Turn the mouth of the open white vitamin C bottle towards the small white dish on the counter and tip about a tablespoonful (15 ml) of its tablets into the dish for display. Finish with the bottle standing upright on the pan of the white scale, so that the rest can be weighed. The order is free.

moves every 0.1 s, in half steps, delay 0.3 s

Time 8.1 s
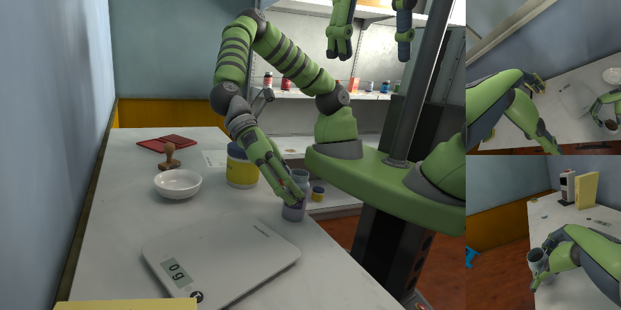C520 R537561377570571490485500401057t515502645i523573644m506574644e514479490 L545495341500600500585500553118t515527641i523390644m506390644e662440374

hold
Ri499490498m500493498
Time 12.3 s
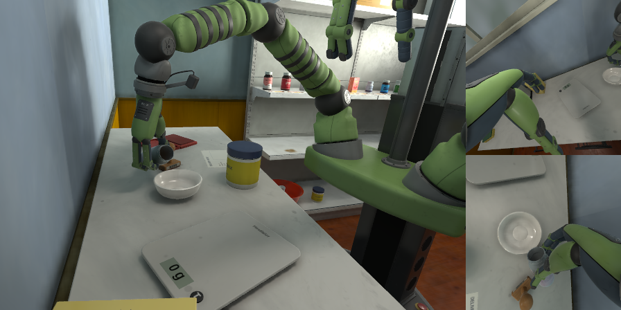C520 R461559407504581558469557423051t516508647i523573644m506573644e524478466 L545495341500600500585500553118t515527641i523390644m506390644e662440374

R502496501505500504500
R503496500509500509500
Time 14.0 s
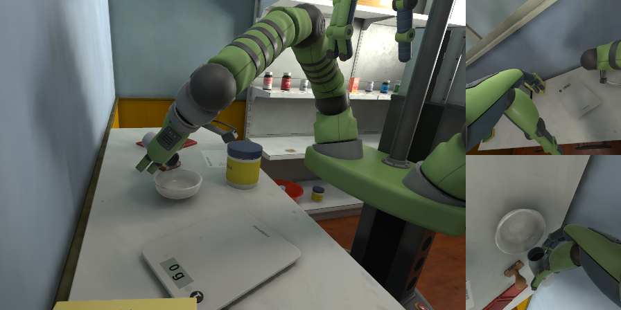C520 R466554403471534589435562456052t515506646i523573644m506573644e547483436 L545495341500600500585500553118t515527641i523390644m506390644e662440374

R517494487533500536500
R508496496514500518500t501514502i499488497m500493498
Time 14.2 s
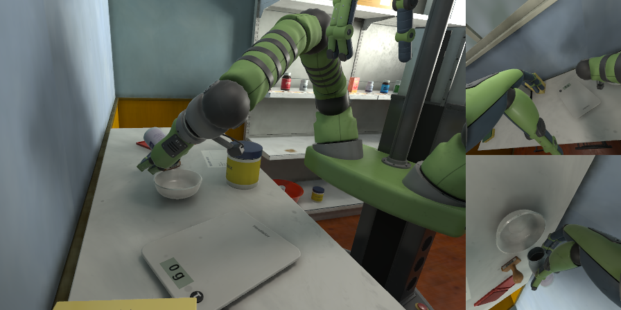C520 R467553402468521592429559461052t515506646i523573644m506573644e551487431 L546495341500600500585500553118t515527641i523390644m506390644e662440374

R498498506493500493500
R491498513474500474500
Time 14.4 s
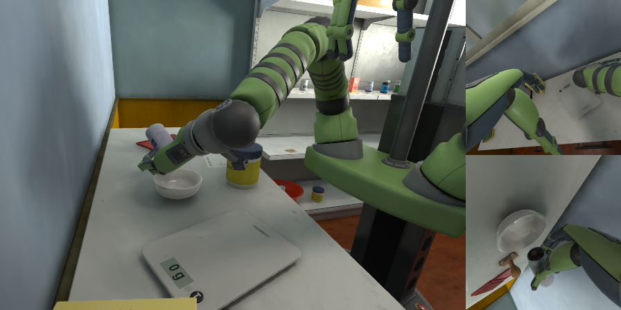C520 R468552400466509594423555467052t515507647i523573644m506573644e554492427 L546495341500600500585500553118t515527641i523390644m506390644e662440374

R486502517467500464500
R484504518464500461500
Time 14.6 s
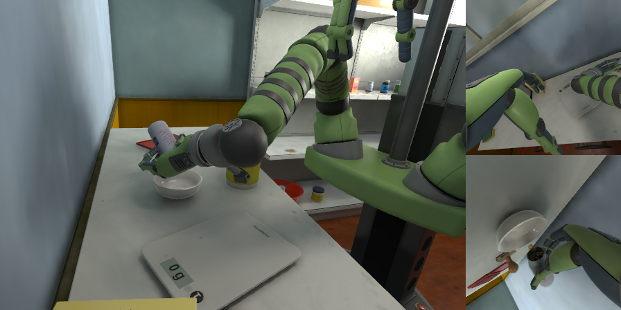C520 R469551400466502594420552470050t515508647i523573644m506573644e555493426 L546495341500600500585500553118t515527641i523390644m506390644e662440374

R480504520463500459500
R479504522462500460500
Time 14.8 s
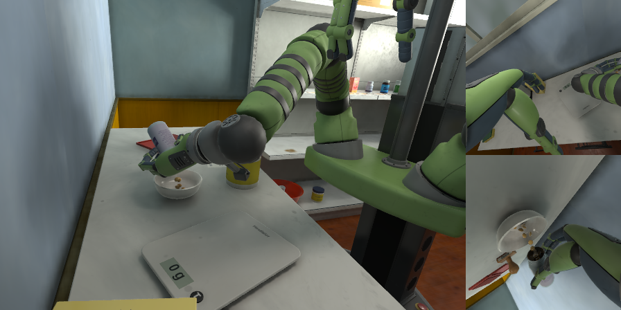C520 R468552401467511594424556466050t515508647i523573644m506573644e552489430 L546495341500600500585500553118t515527641i523390644m506390644e662440374

R478506524462500460500
R478508524462500460500
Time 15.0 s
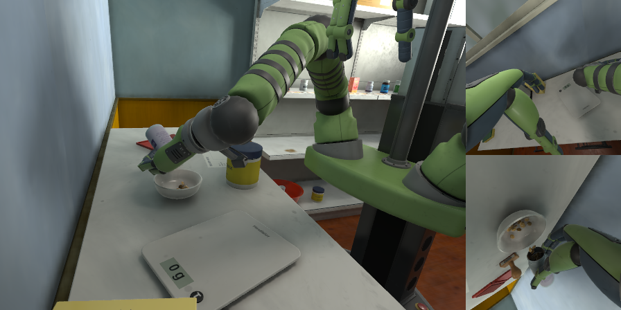C520 R467553402468524592430560461050t515508647i523573644m506573644e549485434 L546495341500600500585500553118t515527641i523390644m506390644e662440374

R479508522462500460500
R479504522462500460500
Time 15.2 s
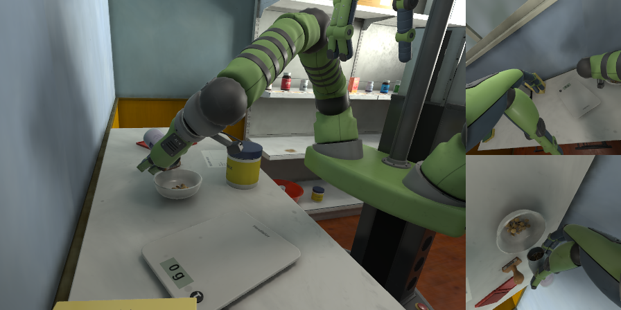C520 R466555403472536589437563454050t515508647i523573644m506573644e545481440 L546495341500600500585500553118t515527641i523390644m506390644e662440374

R480502520462500460500
R482500519462500460500
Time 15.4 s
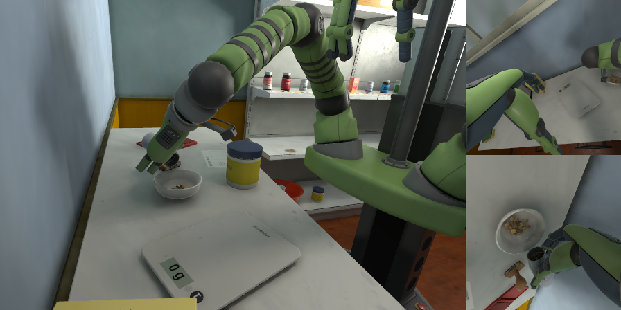C520 R464556405476547585444564448050t515508647i523573644m506573644e540479445 L546495341500600500585500553118t515527641i523390644m506390644e662440374

R486500517463500459500
R488500513463500459500
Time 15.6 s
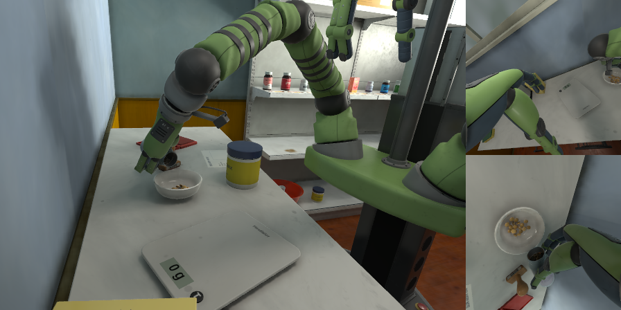C520 R463557406482558579451564442050t515508647i523573644m506573644e536477451 L545495341500600500585500553118t515527641i523390644m506390644e662440374

R489500512462500460500
R487494515462500460500
